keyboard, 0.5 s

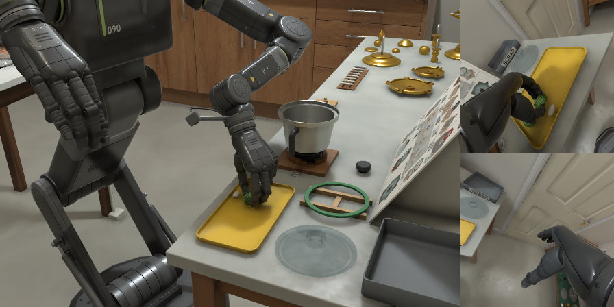R -219 265 614, 0 100 0, 76 0 -65, 96, tips 15 -12 123, 21 106 124, 4 106 125, -13 107 122, -28 104 102. L 30 566 905, 0 100 0, -51 0 86, 24, tips 15 -27 124, 24 -68 125, 6 -64 124, -9 -40 60, -21 -40 55. Base. Camera 584, -1 46 89, 100 3 0

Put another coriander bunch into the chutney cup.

L> d2 r26 w3 x15 ring 0 -1 -2 little 0 -2 -3
